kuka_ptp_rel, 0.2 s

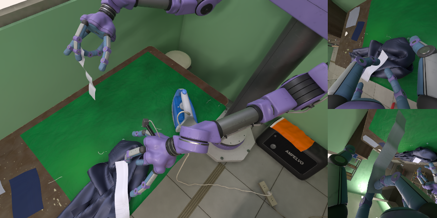R joints 34 16 70 73 -67 -102, 856 -282 304, 74 48 -48, -42 88 24, 195, tips 0 -110 179, -16 0 152, 0 109 179, -17 0 180. L joints 33 -7 57 29 -59 78, 833 104 122, 62 -29 -73, -43 -90 0, 195, tips 0 110 179, 23 0 179, 0 -110 179, -22 0 179. Camera 871 309 810, -30 -44 -85, -88 48 6

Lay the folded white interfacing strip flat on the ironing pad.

R: PTP_REL {A1 -1.09, A2 -0.20, A3 -1.61, A4 0.57, A5 2.17, A6 -3.11}
